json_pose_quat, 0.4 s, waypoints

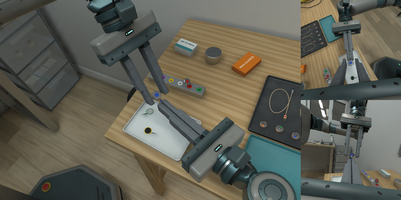R 580 9 148, -42 91 0, 91 42 0, 2. L 569 32 177, 19 -40 -90, -90 -43 0, 31. Camera 538 -269 572, 3 59 -81, 96 -25 -15
{"right": {"position": [0.580, 0.009, 0.148], "rotation": [0.597, -0.381, -0.596, -0.379], "gripper": 0.002}, "left": {"position": [0.569, 0.032, 0.177], "rotation": [0.122, 0.824, -0.520, 0.190], "gripper": 0.031}}

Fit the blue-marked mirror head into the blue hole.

{"right": {"gripper": 0.000}, "left": {"position": [0.569, 0.033, 0.177], "rotation": [0.123, 0.824, -0.520, 0.191], "gripper": 0.000}}
